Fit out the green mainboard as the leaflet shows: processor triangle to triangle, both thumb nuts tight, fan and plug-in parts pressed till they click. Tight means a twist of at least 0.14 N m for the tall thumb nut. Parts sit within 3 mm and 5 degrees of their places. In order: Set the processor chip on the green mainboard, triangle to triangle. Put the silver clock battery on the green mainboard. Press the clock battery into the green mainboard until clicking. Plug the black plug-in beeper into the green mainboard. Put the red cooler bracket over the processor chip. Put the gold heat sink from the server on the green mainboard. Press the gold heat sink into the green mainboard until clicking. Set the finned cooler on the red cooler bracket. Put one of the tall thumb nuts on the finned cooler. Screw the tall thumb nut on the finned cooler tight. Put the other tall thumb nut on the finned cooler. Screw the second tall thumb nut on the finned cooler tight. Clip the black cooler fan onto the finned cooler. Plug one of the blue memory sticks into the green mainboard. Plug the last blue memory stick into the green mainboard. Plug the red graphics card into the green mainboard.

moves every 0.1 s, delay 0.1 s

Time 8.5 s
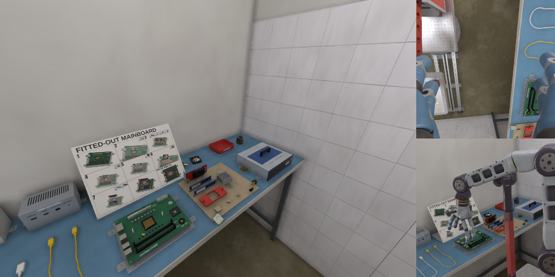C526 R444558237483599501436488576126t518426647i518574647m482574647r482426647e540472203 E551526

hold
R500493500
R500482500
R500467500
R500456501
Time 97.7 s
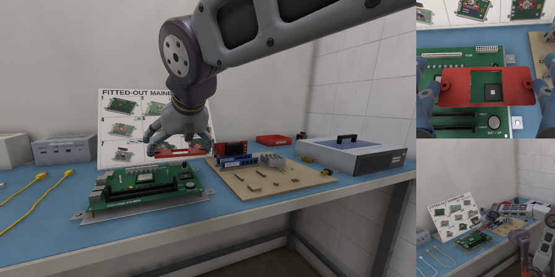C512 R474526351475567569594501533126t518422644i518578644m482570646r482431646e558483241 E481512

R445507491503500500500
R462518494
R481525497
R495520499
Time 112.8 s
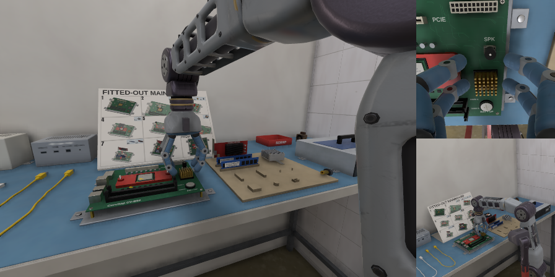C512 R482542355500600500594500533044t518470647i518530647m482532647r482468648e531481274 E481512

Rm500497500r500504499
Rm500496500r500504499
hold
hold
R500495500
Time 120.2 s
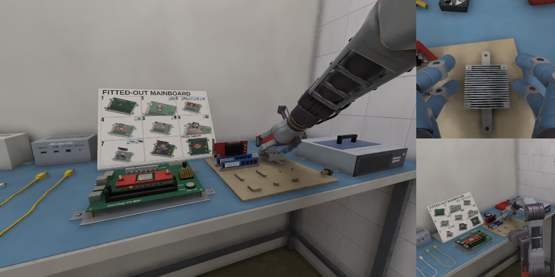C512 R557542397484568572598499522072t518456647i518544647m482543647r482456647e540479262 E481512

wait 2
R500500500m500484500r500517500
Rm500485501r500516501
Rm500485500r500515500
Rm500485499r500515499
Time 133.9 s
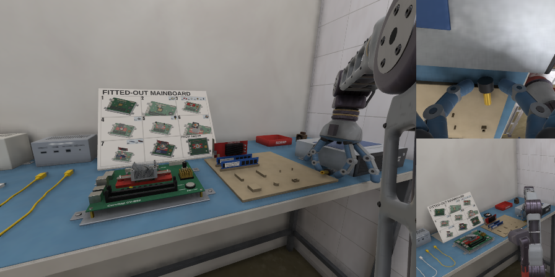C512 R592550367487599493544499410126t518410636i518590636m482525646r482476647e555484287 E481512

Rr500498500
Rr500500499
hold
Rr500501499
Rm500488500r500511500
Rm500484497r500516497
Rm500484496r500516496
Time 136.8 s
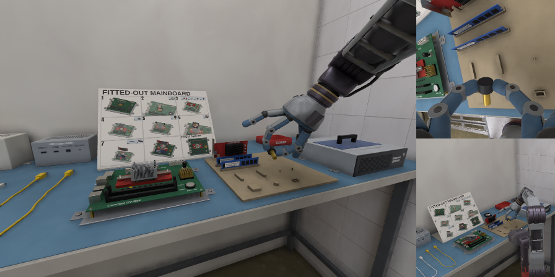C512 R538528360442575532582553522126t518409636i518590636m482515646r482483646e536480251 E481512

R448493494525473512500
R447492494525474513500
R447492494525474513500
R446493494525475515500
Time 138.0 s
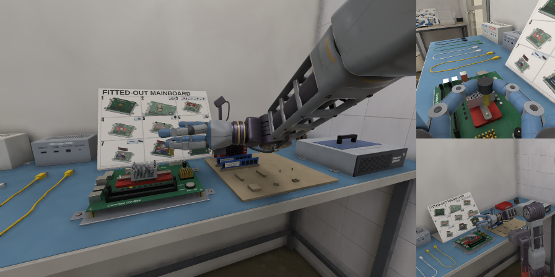C512 R475523352400501502502501600126t518409636i518590636m482515646r482483646e539480267 E481512

hold
hold
hold
hold
R501501499498500501500
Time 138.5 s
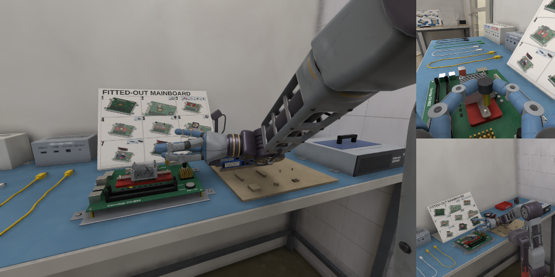C512 R474527352400500501501500600126t518409636i518590636m482515646r482483646e539480268 E481512

R502502498497500502500
R501504499
R500505500
R500506500
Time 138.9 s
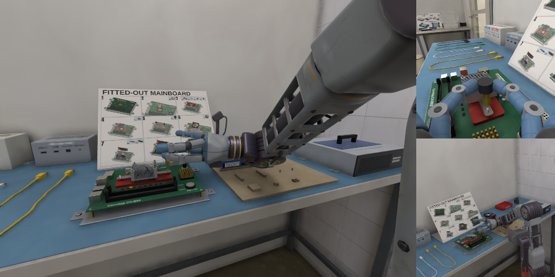C512 R474528351400498501501503600126t518409636i518590636m482515646r482483646e539480269 E481512

R500506500
R500506500
R500505500
R500505500
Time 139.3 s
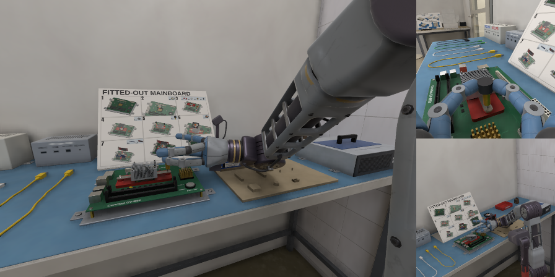C512 R474530351400498501501503600126t518409636i518590636m482515646r482483646e539480271 E481512

R500506500
hold
R501499500
hold
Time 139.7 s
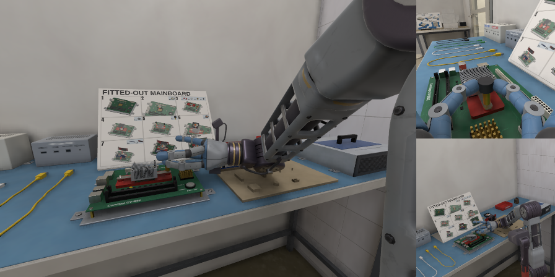C512 R474531352400498501501502600126t518409636i518590636m482516646r482484646e539480271 E481512

hold
hold
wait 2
Rt500531511i500493506m500510500r500490500
Rt500536513i500480509m500511499r500489499
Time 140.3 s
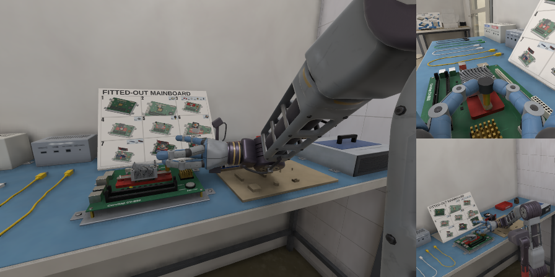C512 R474531352400498501501503600126t518415639i518589636m482517646r482483646e539480271 E481512

Rt500536510i500480509r500490498
Rt500536503i500479508m500508500r500492500
Rt500532498i500479505m500502501r500498501
Ri500479504m500499501r500501501
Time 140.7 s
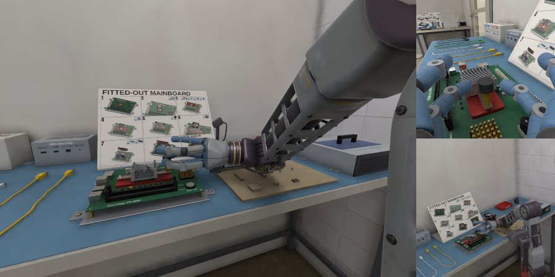C512 R474531352400498501501503600083t518465649i518565647m482527645r482472645e539480271 E481512

Rt500510498i500479503m500497501r500503501
Ri500479501
Ri500479500
Ri500482498
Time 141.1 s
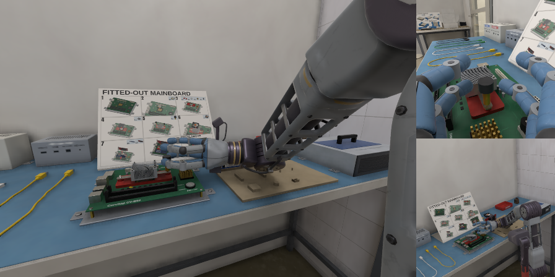C512 R474531352400498501501503600047t518475647i518539649m482525646r482475646e539480271 E481512

Ri500486497
hold
hold
R500494499t500501500i500498500
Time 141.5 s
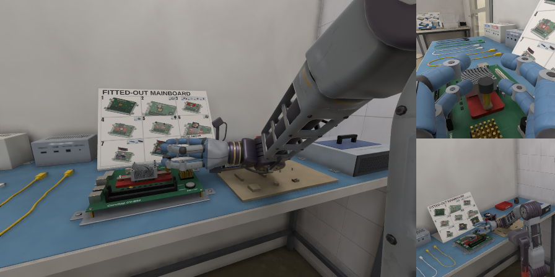C512 R474531352400498501501503600034t518475647i518525647m482525646r482475646e539480271 E481512

R500488499501500499500
R499481499509500496500i500499500
R499478500518499493500
R498482500527498489500
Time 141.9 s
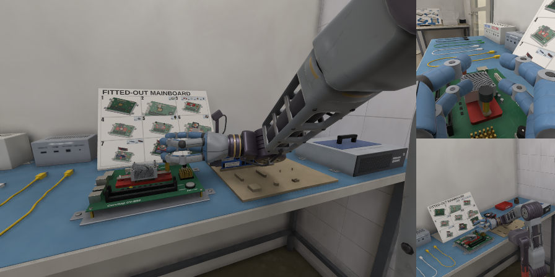C512 R474525351400503501500491600032t518476647i518524647m482524646r482475646e539480266 E481512

R498490500533496486500
R498495500536494485500
R498497500536492485500
R498498500536490485500
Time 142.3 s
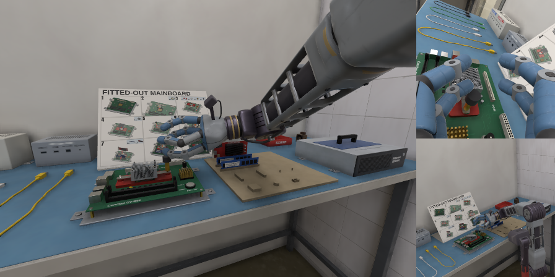C512 R473522351403522499487447584032t518476647i518524647m482524646r482475646e539479261 E481512

R498499499536489485500
R498499499535487485500
R497498499534485485500
R497498500533483485500
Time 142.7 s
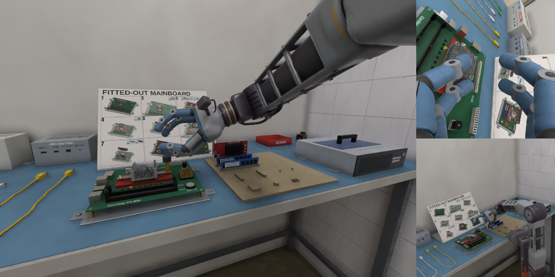C512 R472522351409542498461420545032t518476647i518524647m482524646r482475646e539479259 E481512

R498498500532481485500
R498499500531479486500
R497499500530478486500
R497499500529476486500
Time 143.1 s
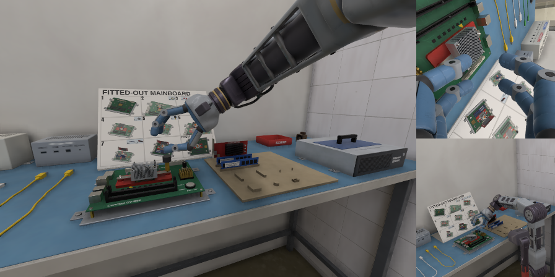C512 R472522351420560497440420495032t518476647i518524647m482524646r482475646e539479259 E481512

R497498499528475486500
R497499500526473486500
R497499499524472486500
R497499500523471486500
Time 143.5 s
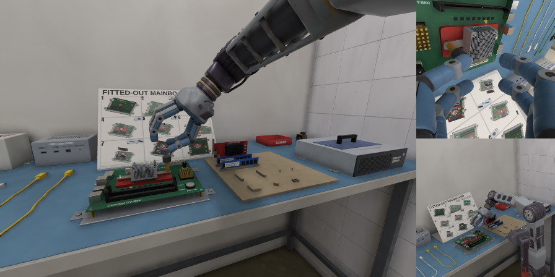C512 R471522349435576495438444445032t518476647i518524647m482524646r482475646e539479261 E481512

R497498500522470487500
R497499500520468487500
R497500500518467487500
R497499499517466487500
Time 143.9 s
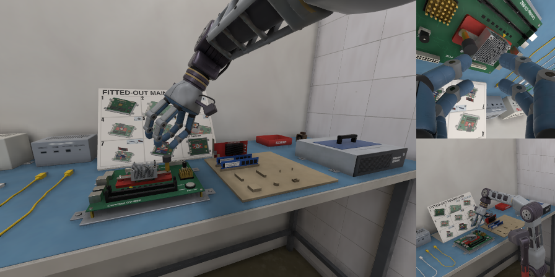C512 R470522350452588494464474410032t518476647i518524647m482524646r482475646e536480267 E481512

R496499500515466487500
R496500500513465487500
R496503500512465487500
R497510499509470489500
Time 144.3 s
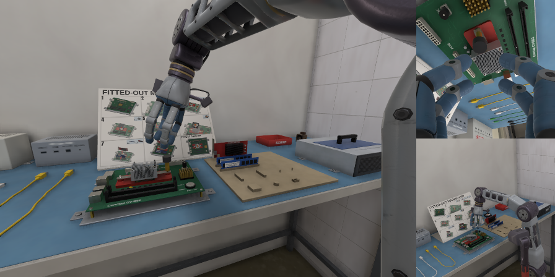C512 R469523350471596494508496400032t518476647i518524647m482524646r482475646e532480272 E481512

R498516499505477492500
R499513500502488496500
hold
R500500500501499500500
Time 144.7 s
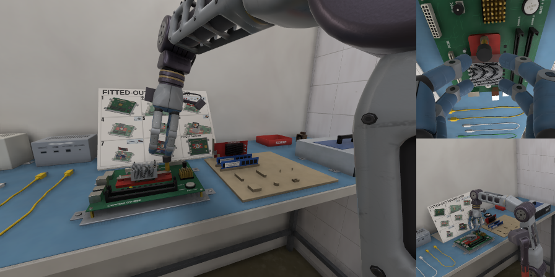C512 R469527350480598494529500404032t518476647i518524647m482524646r482475646e531481274 E481512

hold
R500500500500500500500
R499504500
R498511500
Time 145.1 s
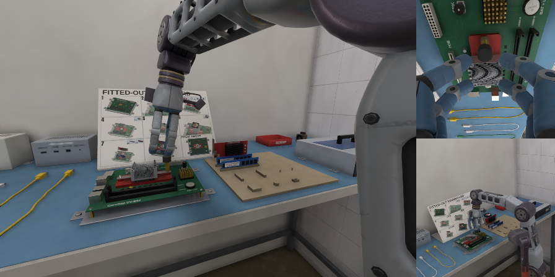C512 R469527350480598494529500404032t518476647i518524647m482524646r482475646e531481274 E481512

R498515500500499499500
R498514500
R498510500500499500500
hold
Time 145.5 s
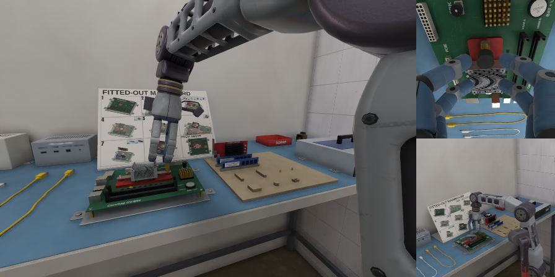C512 R468533350481598494530500405032t518476647i518524647m482524646r482475646e530481274 E481512

hold
hold
Rt500504500i500496500m500497500r500503500
Rt500505500i500495500m500494500r500506500
R500499499t500505500i500495500m500491500r500509500
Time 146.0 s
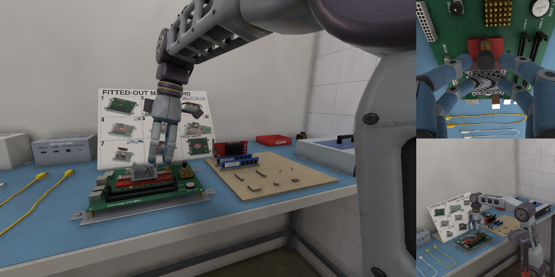C512 R468533350480598494530500405026t518479647i518522647m482522646r482478646e531481274 E481512

R500499499500501500500t500505500i500495500m500496500r500504500
R500500500t500505500i500495500m500495500r500504500
R500501501500505500500t500501500i500498500m500499500r500501500
R500501503500525500500t500512495i500483493m500483494r500517494
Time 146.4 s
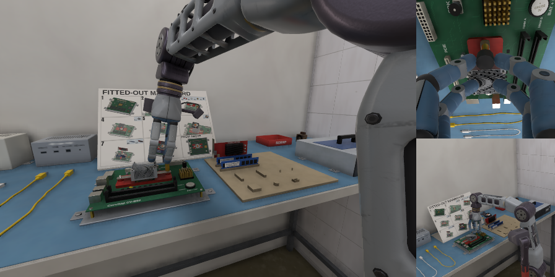C512 R468533350480598494528500404019t518483647i518518647m482516646r482483646e531481273 E481512

R500501505500548500500t500522489i500469483m500470484r500530484
R501501507500560500500t500525487i500465480m500468481r500532481
R502500507500562500500t500521490i500471485m500482490r500518490
R504499506501561500500t500521490i500471486
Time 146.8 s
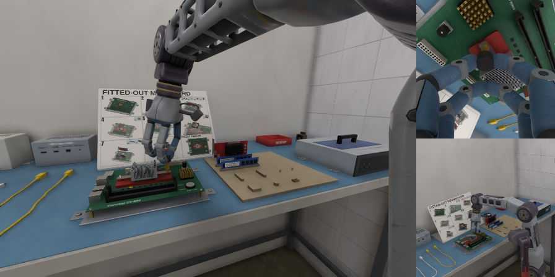C512 R468533353482598508457500410015t518484646i518516646m482505642r482495642e533480269 E481512

R505499505501561501500t500520491i500472487m500483492r500517492
R506499504501561501500m500484492r500516492
R507500503500562501500t501519492i500474488
R507500502500562500500t501518492i500474488m500486492r500514492
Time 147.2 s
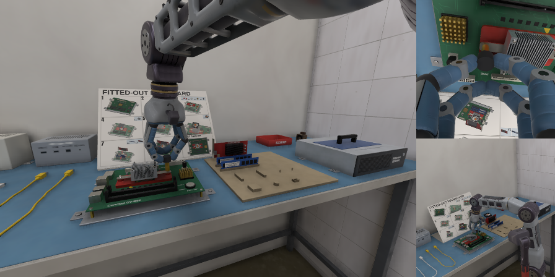C512 R471533355494598520404500472015t518485646i518516646m482505643r482495642e533480267 E481512

R507500500500562500500t501517493i500476489m500487493r500513494
R507500498500562500500t500516493i500477490m500488494r500512494
R507499497500563501500t500515494i500478491m500489495r500511495
R506500496500564500500
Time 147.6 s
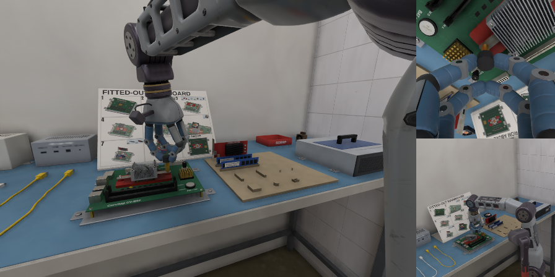C512 R474533354511598517416500554016t518485646i518516646m482505643r482494643e529481271 E481512

R505500495500564500500t500514494i500479491m500490495r500510495
R503500495500549500500i500480492m500491496r500509496
R502500497500525500500t500513494i500481492m500492496r500508496
R501500500500507500500t500513495i500482493r500507497
